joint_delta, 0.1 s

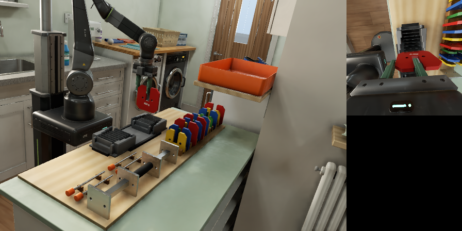R joints -43 6 112 0 62 134, 313 151 213, 0 1 -100, 100 0 0, 49. Torso joints 517. Base. Camera 1011 -914 573, -41 84 -35, 87 48 14

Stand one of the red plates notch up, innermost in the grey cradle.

R521517539496445481491 B500500500
